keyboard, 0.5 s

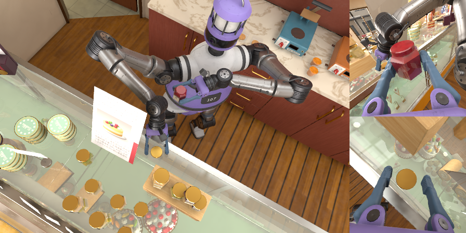R 21 1015 260, 3 76 -64, -100 0 -6, 71. L 108 915 480, -92 10 -38, -38 0 92, 55. Camera 2248, 9 92 38, 100 -10 0

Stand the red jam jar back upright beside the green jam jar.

R> d14 r83 w48 k1 q7 L> x10
